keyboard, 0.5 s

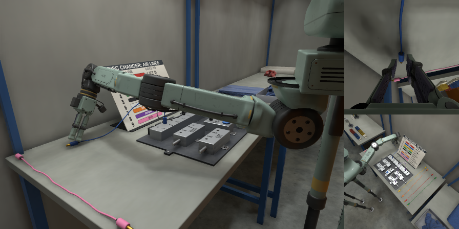R -375 322 770, -30 86 -42, 65 -14 -75, 24. Base. Camera 362, -1 31 95, 100 2 0

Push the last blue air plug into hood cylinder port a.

> d1 f14
